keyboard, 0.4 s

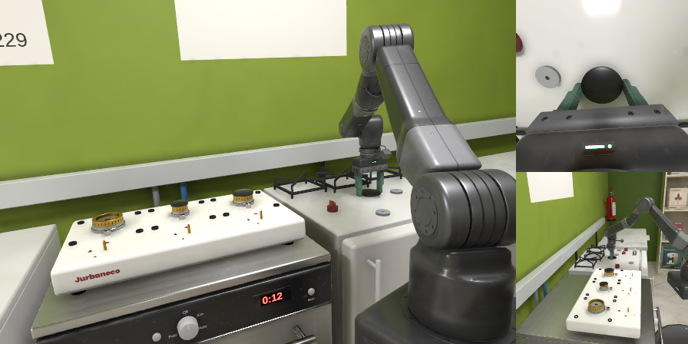R 363 351 1116, 0 100 0, -93 0 -35, 75. Base. Camera 1215, -1 23 97, 100 7 0

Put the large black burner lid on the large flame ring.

> a12 r22 s6 x10
